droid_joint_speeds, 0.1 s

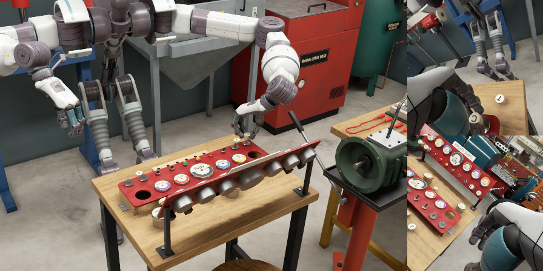R joints 115 83 -76 125 81 -65 25, 615 -354 1072, 0 0 -100, 94 34 0, 35, tips 21 30 153, 33 86 155, 9 86 154. L joints 116 51 -95 85 125 -95 -108, 678 296 918, -2 0 -100, 78 63 -1, 16, tips 21 -38 153, 34 -73 155, 9 -76 154. Torso joints 420. Base. Camera 1916 -585 1806, -75 42 -51, 47 88 3

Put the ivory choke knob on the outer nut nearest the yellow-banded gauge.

[0.00, 0.00, 0.00, 0.00, 0.00, 0.00, 0.00, 0.71, 0.000, 0.000, 0.000, 0.000, 0.000, 0.000, 0.000, 0.000, 0.000, -0.03, -0.01, 0.00, -0.02, -0.02, 0.02, -0.02, 0.99, 0.000, 0.000, 0.000, 0.000, 0.000, 0.000, 0.000, 0.000, 0.000, 0.000, 0.000, 0.000, 0.00]
